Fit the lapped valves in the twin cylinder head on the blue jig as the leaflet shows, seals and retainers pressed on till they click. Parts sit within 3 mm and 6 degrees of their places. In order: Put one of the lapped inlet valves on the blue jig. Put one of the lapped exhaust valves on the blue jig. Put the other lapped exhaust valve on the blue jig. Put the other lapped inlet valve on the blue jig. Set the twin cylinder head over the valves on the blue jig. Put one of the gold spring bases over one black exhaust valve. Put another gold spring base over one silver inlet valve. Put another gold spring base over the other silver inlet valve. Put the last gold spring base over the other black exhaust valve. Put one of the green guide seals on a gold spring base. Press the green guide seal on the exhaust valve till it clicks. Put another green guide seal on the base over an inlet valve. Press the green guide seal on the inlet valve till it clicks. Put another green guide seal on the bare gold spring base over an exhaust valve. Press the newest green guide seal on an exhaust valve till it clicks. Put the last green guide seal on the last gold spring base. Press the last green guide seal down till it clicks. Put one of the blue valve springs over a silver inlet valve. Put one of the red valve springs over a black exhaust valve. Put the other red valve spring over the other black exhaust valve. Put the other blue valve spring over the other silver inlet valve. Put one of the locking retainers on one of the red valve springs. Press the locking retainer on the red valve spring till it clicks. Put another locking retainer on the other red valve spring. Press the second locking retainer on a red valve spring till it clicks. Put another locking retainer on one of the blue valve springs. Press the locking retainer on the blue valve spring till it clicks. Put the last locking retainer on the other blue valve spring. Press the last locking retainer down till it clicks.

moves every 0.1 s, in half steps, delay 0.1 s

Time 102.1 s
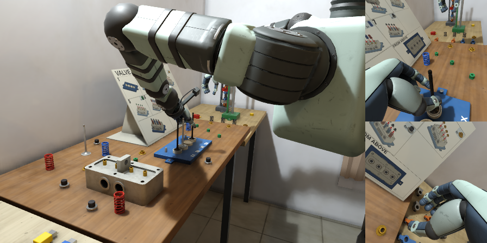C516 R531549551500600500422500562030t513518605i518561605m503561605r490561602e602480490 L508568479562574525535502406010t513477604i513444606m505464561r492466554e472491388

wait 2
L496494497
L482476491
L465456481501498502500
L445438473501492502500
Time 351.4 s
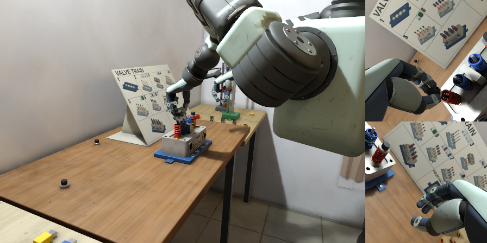C516 R538549505501600500405501532015t512526605i520553605m506553605r491534555e626473487 L496550452499600501586501449009t513472604i520451605m505450604r492465551e498458395

hold
hold
L496500497
hold
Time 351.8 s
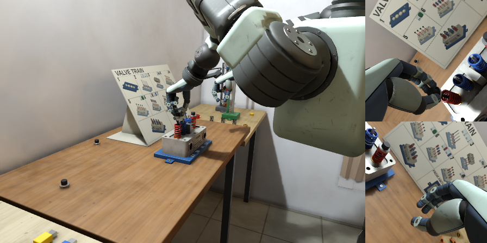C516 R538549505501600500405501532015t512526605i520553605m506553605r491534555e626473487 L496550452499600501586501449009t513472604i520451605m505450604r492465551e498458395

hold
L501498497
hold
L501498497501500502500
L503502496
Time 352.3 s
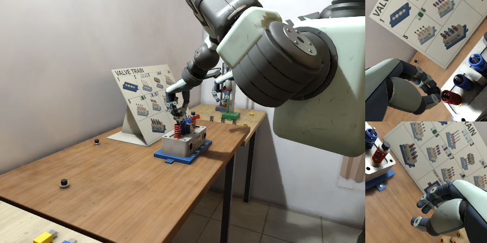C516 R538549505501600500405501532015t512526605i520553605m506553605r491534555e626473487 L496550452499600501586501449009t513472604i520451605m505450604r492465551e498458395

L503506496501500502500
L501512497
L499516498
L499522498
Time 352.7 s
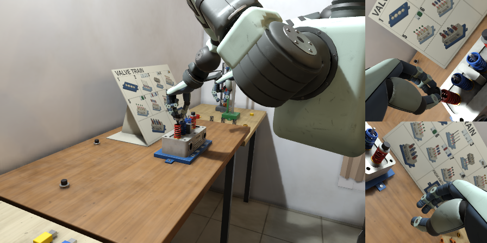C516 R538549505501600500405501532015t512526605i520553605m506553605r491534555e626473487 L496552452498600501586502449009t513472604i520451605m505450604r492465551e498459396

L501520497499500498500
L501510497
hold
hold
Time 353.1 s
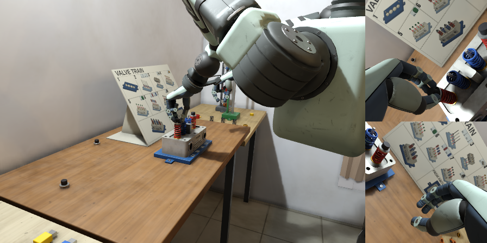C516 R538549505501600500405501532015t512526605i520553605m506553605r491534555e626473487 L496555452499600501586501449009t513472604i520451605m505450604r492465551e498461398

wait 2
L500500496t499499500i500501500m500501500
L499498494t500499500i500501500m500501500
L498498496t500501500i500499500m500499500
L496498497
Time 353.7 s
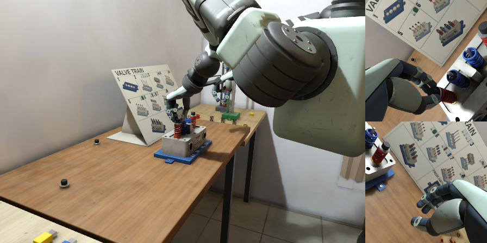C516 R538549505501600500405501532015t512526605i520553605m506553605r491534555e626473487 L496555452499600501586501449010t513473604i520451605m505449605r492465551e498461397

L498500496
L501498493
L506498493
L505498497t500501500i500499500m500499500
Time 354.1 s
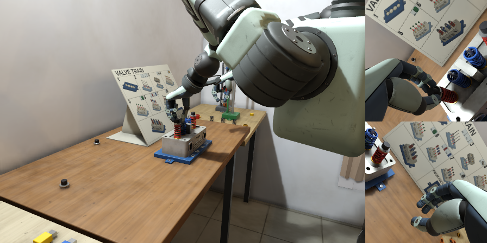C516 R538549505501600500405501532015t512526605i520553605m506553605r491534555e626473487 L496555452499600501586501449011t513473604i520450605m505448604r492465551e498461397

L503500501i500499500
L501498502i500499500m500499500
L499488498
L500478496
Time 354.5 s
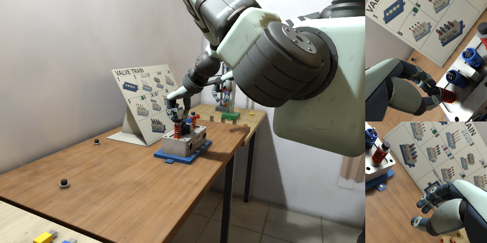C516 R538549505501600500405501532015t512526605i520553605m506553605r491534555e626473487 L497555452499600501586501449013t513474604i520449605m505447604r492465551e498461398

L508482489i500498500r500501502
L516492486t500501500m500499500r500501503
L515500489i500498500r500501503
L507504492m500499500r500500503
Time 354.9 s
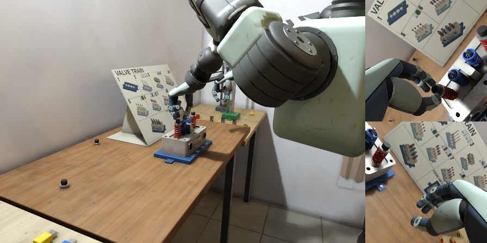C516 R538549505501600500405501532015t512526605i520553605m506553605r491534555e626473487 L499552451499600501586501449015t513475604i520447605m505447604r492466553e499459396

L502508495m500499501
L500510496
L502510495e493512508
L504514494i500498501
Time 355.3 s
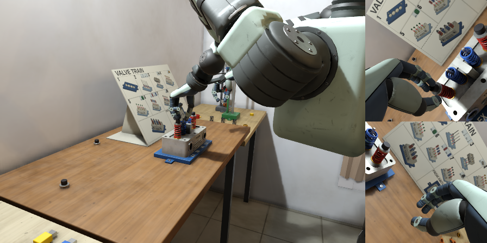C516 R538549505501600500405501532015t512526605i520553605m506553605r491534555e626473487 L499553450499600501586502449015t513475604i520447605m505446605r492466555e499459397

R499500498 L506520493
L507524492
L507528492m500499501
L507528492i500498501
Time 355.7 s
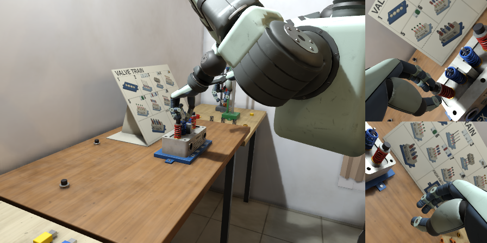C516 R539549505501600500405501532015t512526605i520553605m506553605r491534555e625473487 L500554450497600503586504449016t513475604i520447605m505446605r492466555e499460398

Li500497501
hold
L506528493
Li500497502
L506526493m501499502
L502510495
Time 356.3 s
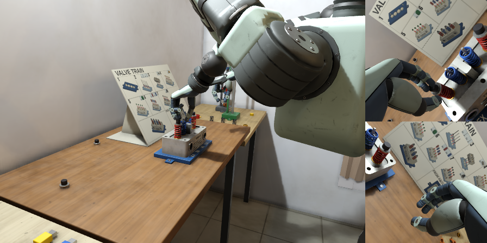C516 R539549505501600500405501532015t512526605i520553605m506553605r491534555e625473487 L500554450497600503586505449016t513475604i519447605m505446605r492466555e500460398

L495494498i501496502
L485492505
L479496508i501498500
L486510504i500502499m499501499
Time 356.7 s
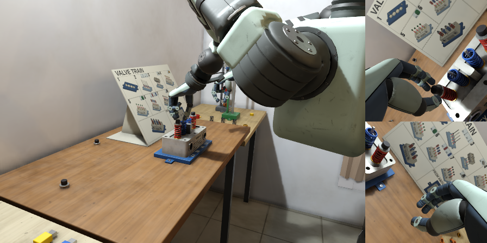C516 R538549505501600500405501532015t512526605i520553605m506553605r491534555e625474487 L498553451499600501586502449018t513475604i520443607m506445606r492466555e499460397

L494520501
L499516498
hold
hold
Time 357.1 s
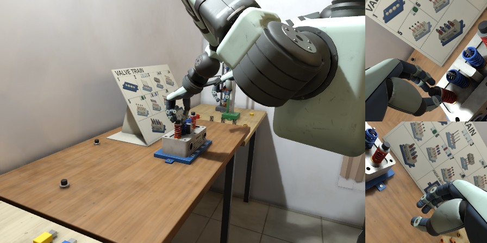C516 R538549505501600500405501532015t512526605i520553605m506553605r491534555e626473487 L497556452499600501586501449017t513475604i520445606m505446605r492466555e497462398

Li500503500m500502500
Lt500497501i500506500m500505500
hold
Lt500496501
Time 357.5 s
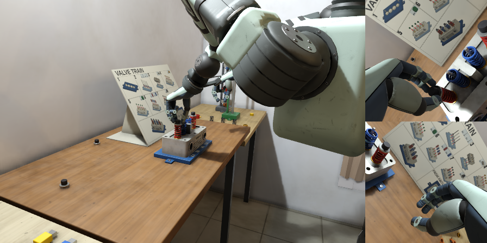C516 R538549505501600500405501532015t512526605i520553605m506553605r491534555e626473487 L497556452499600501586501449013t513474605i520449606m505449605r492466555e497462398

Lt500498499i499502499
Li499503499r500500499
L499498498t500497499i500504499m500503499
L499494498r500500498
L501488497
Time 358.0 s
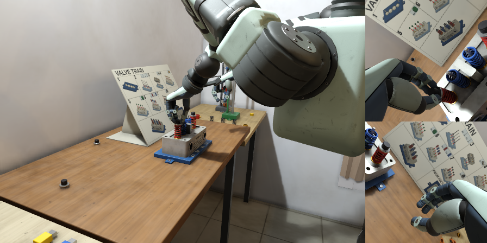C516 R538549505501600500405501532015t512526605i520553605m506553605r491534555e626473487 L496556452499600501586501449009t513473605i520451605m505451605r492466555e497462398

L500476496
L500466496
L501474497i499499500m501500500
Li500497500m500498500r500500502
